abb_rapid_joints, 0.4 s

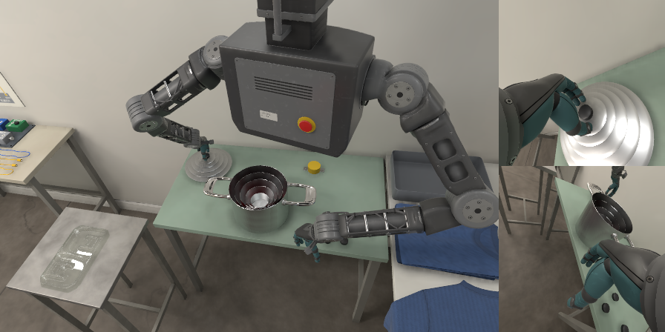R joints -17 48 -105 115 -53 -57 58, -142 -94 151, -7 -15 -99, 46 87 -17, 79, tips 15 0 124, 21 93 125, 4 94 126, -12 94 122. L joints -55 48 4 91 -20 -17 93, 180 566 84, 0 -1 -100, -85 -52 1, 46, tips 15 -16 124, 24 -77 125, 6 -77 125, -10 -40 66. Torso joints 622. Base. Camera -692 -291 1171, 58 40 -71, 47 -87 -11
T_ROB_R: MoveAbsJ [-16.7,47.6,-104.7,114.7,-52.7,-56.9,58.1], vmax, fine, tool0;
T_ROB_R: g_MoveTo 78.9;
T_ROB_R: Set_thumb [15.0,-0.2,124.3];
T_ROB_R: Set_index [20.6,93.3,125.5];
T_ROB_R: Set_middle [4.4,94.1,125.6];
T_ROB_R: Set_ring [-12.5,94.3,122.0];
T_ROB_L: MoveAbsJ [-54.8,47.6,4.3,90.9,-19.9,-16.6,93.1], vmax, fine, tool0;
T_ROB_L: g_MoveTo 46.3;
T_ROB_L: Set_thumb [14.7,-16.1,123.9];
T_ROB_L: Set_index [24.0,-77.4,125.0];
T_ROB_L: Set_middle [6.4,-77.4,125.1];
T_ROB_L: Set_ring [-9.9,-40.1,66.0];
Set_torso [622.0];
Set_base [0.0,0.0,0.0];

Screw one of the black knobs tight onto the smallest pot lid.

T_ROB_R: g_MoveTo 78.6;
T_ROB_R: Set_index [20.6,93.1,125.4];
T_ROB_R: Set_middle [4.3,94.2,125.6];
T_ROB_R: Set_ring [-12.4,94.5,122.0];
T_ROB_L: MoveAbsJ [-40.8,31.8,7.6,95.3,-7.7,-61.8,107.0], vmax, fine, tool0;
T_ROB_L: g_MoveTo 32.2;
T_ROB_L: Set_thumb [14.6,-19.1,124.6];
T_ROB_L: Set_index [23.4,-74.3,126.0];
T_ROB_L: Set_middle [6.3,-74.4,125.5];
T_ROB_L: Set_ring [-9.9,-40.2,65.8];
